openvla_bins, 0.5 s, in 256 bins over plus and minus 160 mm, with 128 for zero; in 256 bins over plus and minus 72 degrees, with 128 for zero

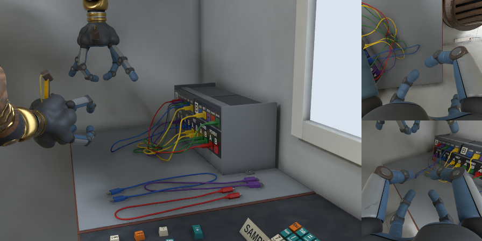R -274 -4 1034, 29 -5 95, 66 74 -16, 55, tips 0 -37 179, 37 0 179, 0 37 179, -37 0 179. L -253 -127 1210, 3 97 23, -60 20 -78, 24, tips 0 22 162, 146 0 157, 0 -21 163, -145 0 158. Base. Camera 1209, -3 -97 -23

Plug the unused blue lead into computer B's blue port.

129 128 127 128 128 128 72 128 128 128 128 128 128 128 128 128 128 128 128 129 128 127 128 128 128 31 128 128 128 128 128 128 128 128 128 128 128 128 151 115 109
